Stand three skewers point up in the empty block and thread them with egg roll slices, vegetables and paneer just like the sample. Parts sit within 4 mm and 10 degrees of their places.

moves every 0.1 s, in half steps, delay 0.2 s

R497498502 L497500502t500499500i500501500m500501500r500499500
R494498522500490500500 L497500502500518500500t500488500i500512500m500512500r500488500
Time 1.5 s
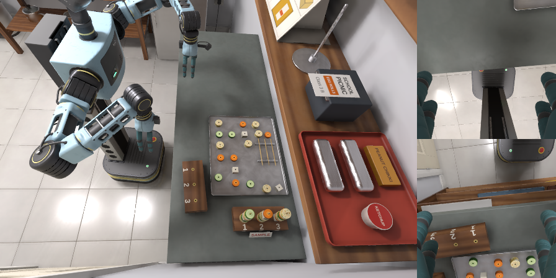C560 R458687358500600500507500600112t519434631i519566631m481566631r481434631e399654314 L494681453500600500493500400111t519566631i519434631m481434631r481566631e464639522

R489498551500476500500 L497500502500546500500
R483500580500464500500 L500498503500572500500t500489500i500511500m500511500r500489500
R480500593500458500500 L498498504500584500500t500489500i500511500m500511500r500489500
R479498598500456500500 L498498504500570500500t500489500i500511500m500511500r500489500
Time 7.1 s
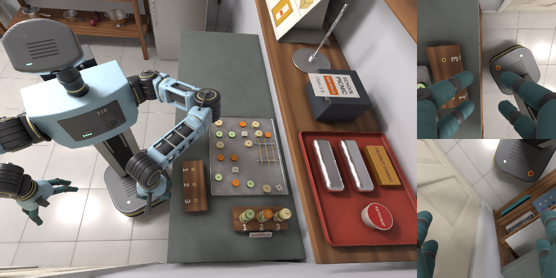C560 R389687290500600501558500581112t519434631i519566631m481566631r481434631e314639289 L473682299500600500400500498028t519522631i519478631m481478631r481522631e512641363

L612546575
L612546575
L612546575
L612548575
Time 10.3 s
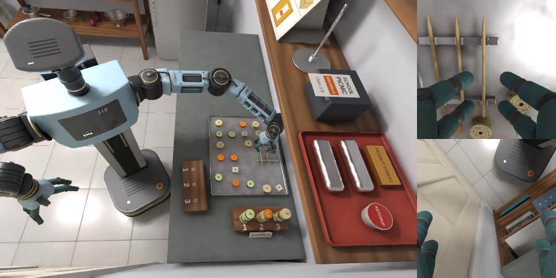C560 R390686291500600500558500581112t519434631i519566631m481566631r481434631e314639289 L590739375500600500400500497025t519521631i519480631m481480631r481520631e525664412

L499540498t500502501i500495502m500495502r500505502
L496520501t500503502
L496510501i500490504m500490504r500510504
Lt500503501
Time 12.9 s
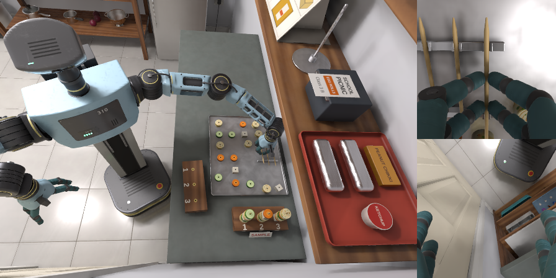C560 R390686291500600500558500581112t519434631i519566631m481566631r481434631e314639289 L591744374500600500400500497001t519508631i519491631m481492631r481509631e525667407

hold
L496494501
L496472501496500501500
L490446497489500498500
L471424485478498497500
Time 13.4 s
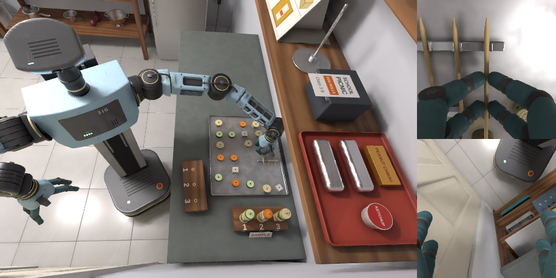C560 R390686291500600500558500581112t519434631i519566631m481566631r481434631e314639289 L591743374500600500400500497001t519508631i519491631m481491631r481508631e525667407

L445418467466498495500
L420430448456496495500
L402448434449496496500
L392464426445496497500
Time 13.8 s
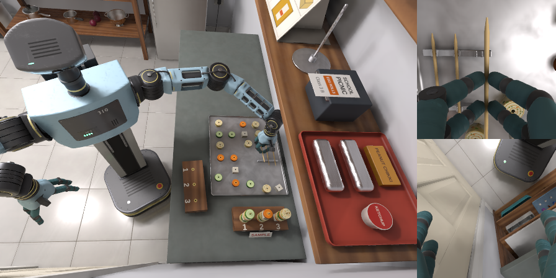C560 R390686291500600500558500581112t519434631i519566631m481566631r481434631e314639289 L586732370502599487400502496001t519508631i519491631m481491631r481508631e523663418

L388470425442496496500
L385474424439496496500
Re500500500 L385474424438496497500e452504569
L385474424435496497500
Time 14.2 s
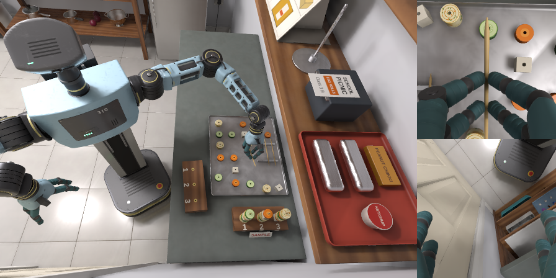C560 R390686291500600500558500581112t519434631i519566631m481566631r481434631e314639289 L569725357507590457400504493001t519508631i519491631m481491631r481508631e516661435

L386474423435496497500
L388476422436496495500
L388478422436496495500
L388478422438496494500
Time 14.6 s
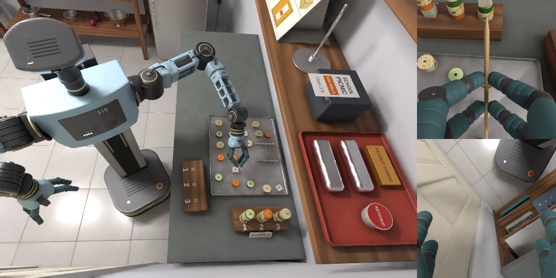C560 R390686291500600500558500581112t519434631i519566631m481566631r481434631e314639289 L551721344511569428401504489001t519508631i519491631m481491631r481508631e508662446

L388478422438496494500e507518490
L387478420441496495500e527520469
L386480419444496495500e550516440
L388492419446496495500e571512401
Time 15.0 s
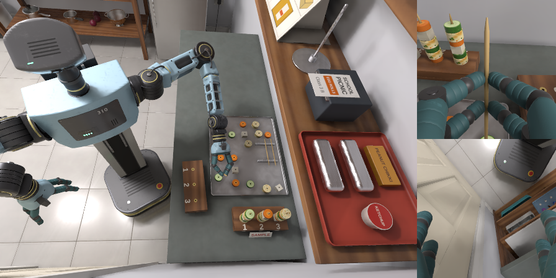C560 R390686291500600500558500581112t519434631i519566631m481566631r481434631e314639289 L533717330515539409401503485001t519508631i519491631m481491631r481508631e507662447

L391508422451498495500e577520369
L401526432460498497500e568536361
L417536443470498497500e547550374
L445528464e525540413
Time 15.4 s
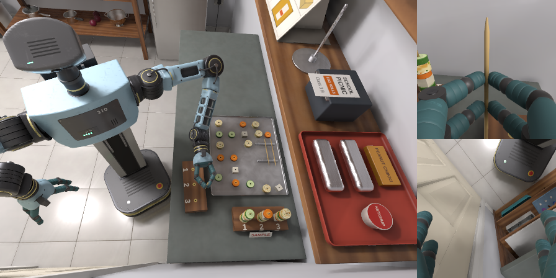C560 R390686291500600500559500581112t519434631i519566631m481566631r481434631e314639289 L515715316518510402402501482001t519508631i519491631m481491631r481508631e517665434

hold
hold
hold
hold
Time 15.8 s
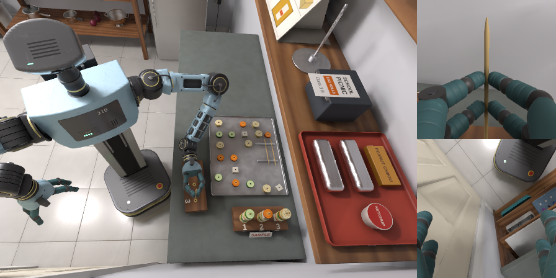C560 R390686291500600500558500581112t519434631i519566631m481566631r481434631e314639289 L506719309519500402402500481001t519508631i519491631m481491631r481508631e523671417

hold
hold
hold
L500498500
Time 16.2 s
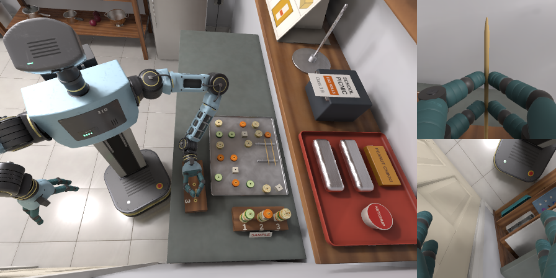C560 R390686291500600500558500581112t519434631i519566631m481566631r481434631e314639289 L506720309519500402402500481001t519508631i519491631m481491631r481508631e523672417

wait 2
L500502500i500508496m500506498
L503506500497500500500
L503510500
L501512502
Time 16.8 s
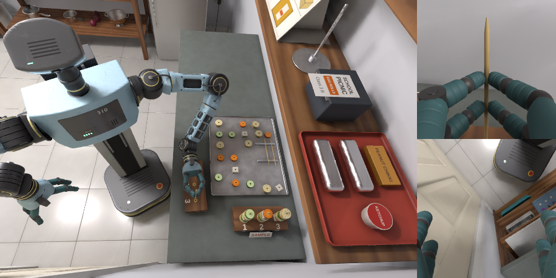C560 R390686291500600500558500581112t519434631i519566631m481566631r481434631e314639289 L506720309519500402402500481000t519508631i519492631m481491631r481508631e523672416

L498512504
L498512504
L500512503
L499512498
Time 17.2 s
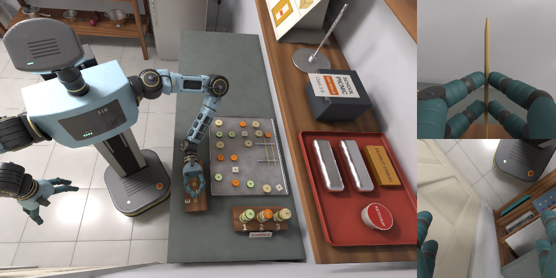C560 R390686291500600500558500581112t519434631i519566631m481566631r481434631e314639289 L507722309518499402402500482000t519508631i519492631m481491631r481508631e523673415

L499510496
L501508494
L501508494
L499508496
